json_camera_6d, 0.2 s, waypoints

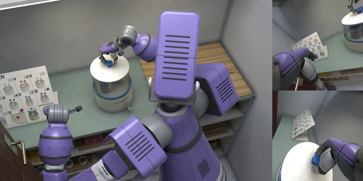R -133 -140 1414, 2 62 78, -92 -29 25, 37, tips 15 21 124, 24 73 125, 7 73 125, -10 42 60. L -326 136 1220, 2 63 78, 60 61 -51, 96, tips 15 13 123, 21 -106 124, 4 -106 125, -13 -107 122. Base. Camera 1307, -3 -63 -78
{"right": {"position": [-0.133, -0.140, 1.414], "rotation": [-0.386, 0.727, -0.568, -0.922, -0.293, 0.251], "gripper": 0.037, "thumb": [0.015, 0.021, 0.124], "index": [0.024, 0.073, 0.125], "middle": [0.007, 0.073, 0.125], "ring": [-0.010, 0.042, 0.060]}, "left": {"position": [-0.326, 0.136, 1.220], "rotation": [0.801, -0.476, 0.364, 0.599, 0.615, -0.514], "gripper": 0.096, "thumb": [0.015, 0.013, 0.123], "index": [0.021, -0.106, 0.124], "middle": [0.004, -0.106, 0.125], "ring": [-0.013, -0.107, 0.122]}, "base": [0.000, 0.000, 0.000]}

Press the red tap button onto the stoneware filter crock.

{"right": {"position": [-0.134, -0.148, 1.404], "rotation": [-0.386, 0.727, -0.568, -0.922, -0.293, 0.251], "gripper": 0.036, "thumb": [0.015, 0.022, 0.124], "index": [0.024, 0.073, 0.125], "middle": [0.007, 0.073, 0.125], "ring": [-0.010, 0.041, 0.066]}, "left": {"position": [-0.326, 0.136, 1.220], "rotation": [0.801, -0.476, 0.364, 0.599, 0.615, -0.514], "gripper": 0.096, "thumb": [0.015, 0.013, 0.123], "index": [0.021, -0.106, 0.124], "middle": [0.004, -0.106, 0.125], "ring": [-0.013, -0.107, 0.122]}, "base": [0.000, 0.000, 0.000]}
